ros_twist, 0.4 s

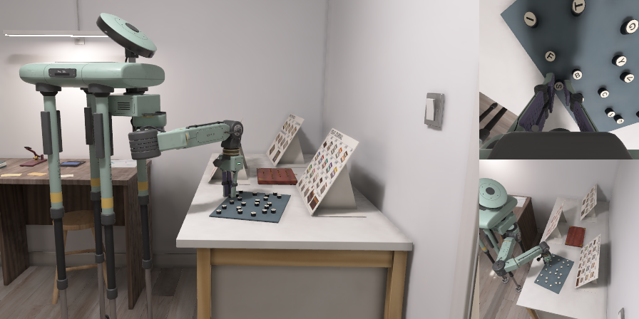R 577 -27 36, 0 0 -100, 88 -47 0, 16. Base. Camera 1022 -1515 462, -26 95 -19, 96 27 1

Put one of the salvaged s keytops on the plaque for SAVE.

twist: {linear: {x: 0.034, y: 0.134, z: 0.076}, angular: {x: 0.00, y: 0.00, z: 0.20}}
gripper: {position: 0.009}
cmd_vel: {linear: {x: 0.000, y: 0.000}, angular: {z: 0.000}}
